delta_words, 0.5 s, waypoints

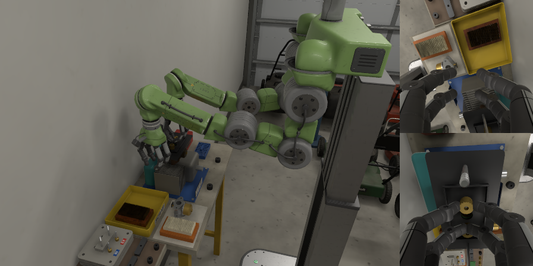R -103 694 1112, -4 99 -15, 95 0 -30, 13, tips 18 -14 146, 18 15 146, -18 5 143, -18 -5 143. L -160 661 899, 0 100 0, -82 0 58, 28, tips 18 22 147, 18 -22 146, -18 -22 146, -18 21 147. Base. Camera 1771, 0 51 86, 100 0 0

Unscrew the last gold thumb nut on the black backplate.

R right 4 near 2 tipnear 1 ccw 14 close 13t500518492i500474488m500484492r500516491 L right 0 open 1i500500501m500500500r500500500 B500500500
